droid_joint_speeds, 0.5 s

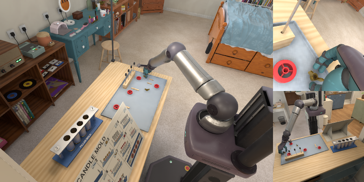R joints 44 80 -10 55 -11 10 31, 520 -538 21, -1 0 -100, 46 -89 -1, 27, tips 15 26 124, 23 68 126, 6 68 125, -10 40 66, -21 39 59. Torso joints 859. Base. Camera 279 539 891, 20 -69 -70, -93 -35 8

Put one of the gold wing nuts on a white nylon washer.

[0.00, 0.01, 0.00, 0.00, 0.00, 0.00, 0.00, 0.81, 0.000, 0.008, 0.000, 0.000, -0.014, -0.002, 0.000, -0.009, -0.002, 0.000, 0.000, 0.000, 0.000, 0.000, 0.000, 0.000, 0.000, 0.000, 0.000]
